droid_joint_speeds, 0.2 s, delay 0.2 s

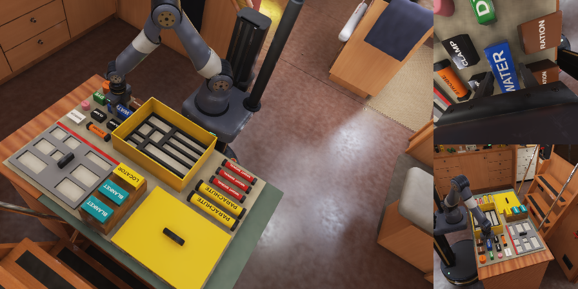R joints 51 45 99 0 37 39, 318 -318 56, -1 1 -100, -100 0 1, 55. Torso joints 553. Base. Camera 985 354 1191, -56 -16 -81, -52 83 19

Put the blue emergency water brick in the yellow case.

[0.01, 0.00, 0.01, 0.01, -0.01, -0.03, 0.69, 0.000, 0.000, 0.000, 0.00]
